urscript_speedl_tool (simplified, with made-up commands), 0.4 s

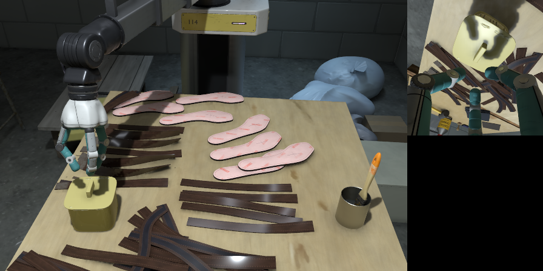R -256 544 670, -3 94 -33, 100 3 -2, 33, tips 0 -24 146, 22 13 147, -21 12 146. Camera 704, 0 57 82, 100 0 0

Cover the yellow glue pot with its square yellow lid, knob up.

speedl(in_tool([-0.019, -0.001, -0.052, 0.00, 0.00, 0.00]), a=5)
rq_move(195)
set_thumb([0.000, 0.000, 0.000])
set_index([0.000, 0.000, 0.000])
set_middle([0.000, 0.000, 0.000])
